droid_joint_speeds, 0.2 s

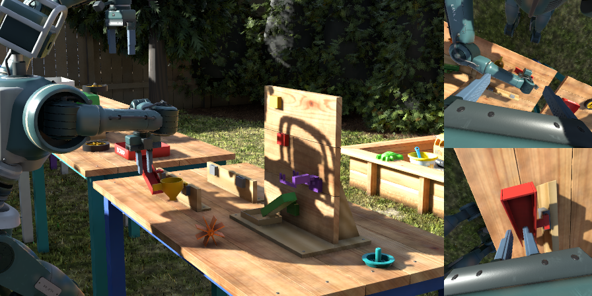R joints 84 2 -89 78 -98 89 -5, 460 63 93, 3 0 -100, 99 -17 3, 22. L joints 155 3 -115 67 -24 104 -124, 353 -6 498, 0 0 -100, 0 100 0, 110. Torso joints 263. Base. Camera -640 -1830 594, 59 78 -19, 80 -60 -1

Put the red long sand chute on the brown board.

[-0.07, 0.00, -0.06, -0.02, -0.06, -0.07, 0.00, 0.80, 0.00, 0.00, 0.00, 0.00, 0.00, 0.00, 0.00, 0.00, 0.000, 0.000, 0.000, 0.00]
